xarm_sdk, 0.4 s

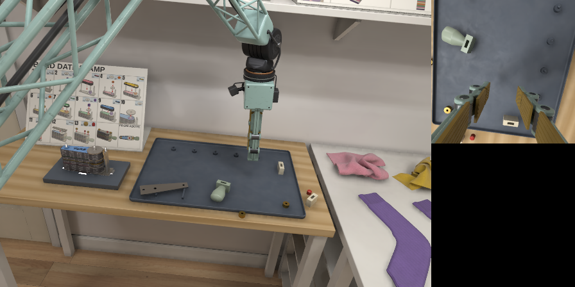R 780 -504 107, -1 -6 -100, 100 0 -1, 56. Base. Camera -104 -395 644, 86 1 -52, 6 -100 8
arm.set_servo_cartesian([780.2, -504.3, 107.0, -179.4, 3.7, 89.9])
arm.set_gripper_position(271)
base.move(0.0, 0.0, 0.0)

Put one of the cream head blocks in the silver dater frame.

arm.set_servo_cartesian([806.7, -588.8, 96.5, -179.9, 0.8, 89.9])
